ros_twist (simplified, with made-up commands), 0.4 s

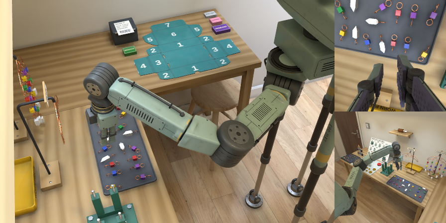R 809 -27 180, 9 -15 -98, -14 98 -16, 19. Base. Camera 813 715 983, -19 -68 -71, -95 30 -4

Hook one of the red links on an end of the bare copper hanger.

twist: {linear: {x: -0.004, y: -0.047, z: -0.154}, angular: {x: 0.31, y: 0.38, z: -0.31}}
gripper: {position: 0.019}
cmd_vel: {linear: {x: 0.000, y: 0.000}, angular: {z: 0.000}}
